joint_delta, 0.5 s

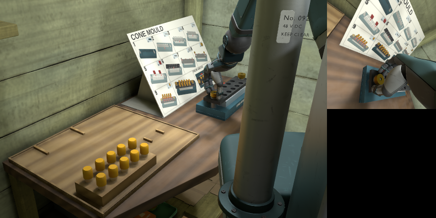R joints -18 34 112 -4 -11, 593 187 85, 6 -10 -99, 89 46 1, 41, tips 15 19 124, 21 74 125, 4 74 125. Torso joints 624. Base. Camera -421 262 515, 89 8 -44, 10 -100 1

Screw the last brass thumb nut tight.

R486497526442309499t500499500i501500500m500500500 B500500500
